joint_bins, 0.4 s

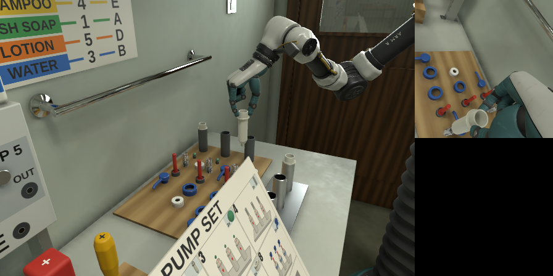R joints 17 36 112 24 -90 25, 490 -401 238, 0 1 -100, 96 -27 0, 11, tips 15 27 125, 15 62 126, 7 45 62, -10 42 56, -22 42 51. Torso joints 374. Base. Camera 913 222 515, -41 -81 -43, -89 46 -3

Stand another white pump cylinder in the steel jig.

150 63 123 90 109 74 0 128 128 128 128 128 128 128 128 128 128 128 128 128 128 128 128 128 128 128
